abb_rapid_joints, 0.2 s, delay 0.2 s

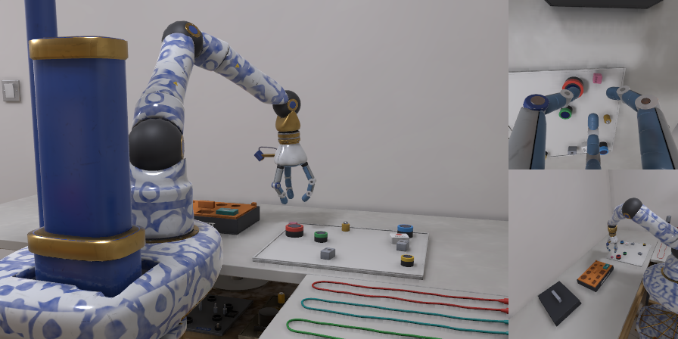R joints -20 45 -52 98 43 52 -16, 541 -147 106, 7 -6 -100, 85 -52 9, 47, tips 0 -32 147, 27 15 147, -27 16 146. Torso joints 527. Base. Camera -862 -522 401, 93 32 -15, 33 -94 -1
MoveAbsJ [-20.2,45.4,-51.8,98.5,42.5,52.2,-15.9], vmax, fine, tool0;
g_MoveTo 46.7;
Set_thumb [0.0,-31.6,146.7];
Set_index [27.1,15.2,146.6];
Set_middle [-27.1,15.7,146.4];
Set_torso [526.9];
Set_base [0.0,0.0,0.0];

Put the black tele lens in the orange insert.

MoveAbsJ [-6.4,50.8,-50.4,88.7,45.2,53.6,-23.5], vmax, fine, tool0;
g_MoveTo 47.7;
Set_thumb [0.0,-31.5,147.0];
Set_index [28.0,15.5,147.2];
Set_middle [-27.3,15.9,147.0];
Set_base [0.2,-0.2,0.0];
